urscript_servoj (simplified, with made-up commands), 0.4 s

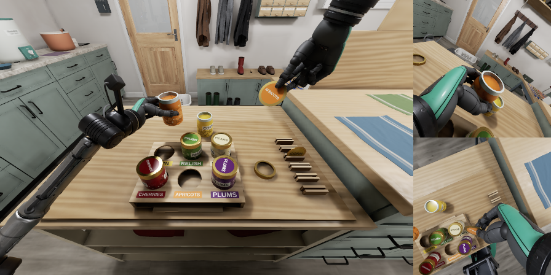R joints 141 50 -108 89 116 -92 99, 530 -189 302, -18 64 -75, 48 -61 -63, 0, tips 15 38 124, 24 53 126, 7 54 125, -10 42 56, -22 42 51. L joints 34 41 -21 125 22 -54 106, 599 127 195, 53 -77 -35, -83 -56 0, 65, tips 15 -9 124, 20 -90 125, 4 -90 125, -13 -88 121, -28 -103 103. Torso joints 184. Base. Head 0 30. Camera 179 0 435, 75 0 -66, 0 -100 0
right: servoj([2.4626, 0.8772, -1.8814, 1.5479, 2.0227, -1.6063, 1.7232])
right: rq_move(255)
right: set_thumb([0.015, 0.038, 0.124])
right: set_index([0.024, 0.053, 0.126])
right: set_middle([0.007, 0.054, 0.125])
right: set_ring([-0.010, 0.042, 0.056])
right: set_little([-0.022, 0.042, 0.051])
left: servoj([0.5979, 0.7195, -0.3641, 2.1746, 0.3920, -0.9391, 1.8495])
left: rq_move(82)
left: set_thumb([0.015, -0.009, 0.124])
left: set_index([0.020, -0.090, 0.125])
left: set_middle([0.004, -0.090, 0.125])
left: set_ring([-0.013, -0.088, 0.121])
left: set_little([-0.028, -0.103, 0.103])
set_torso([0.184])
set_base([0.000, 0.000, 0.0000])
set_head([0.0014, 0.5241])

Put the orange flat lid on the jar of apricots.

right: servoj([2.4595, 0.8465, -1.8746, 1.5939, 2.2640, -1.5361, 2.2270])
right: set_thumb([0.016, 0.051, 0.120])
right: set_index([0.022, 0.045, 0.123])
right: set_middle([0.006, 0.050, 0.122])
right: set_ring([-0.011, 0.042, 0.057])
right: set_little([-0.021, 0.041, 0.051])
left: servoj([0.6926, 0.6984, -0.5117, 2.2031, 0.5971, -0.8636, 1.6968])
left: rq_move(120)
left: set_thumb([0.017, -0.041, 0.118])
left: set_index([0.020, -0.073, 0.125])
left: set_middle([0.004, -0.080, 0.124])
left: set_ring([-0.012, -0.083, 0.121])
set_base([0.000, 0.000, -0.0003])
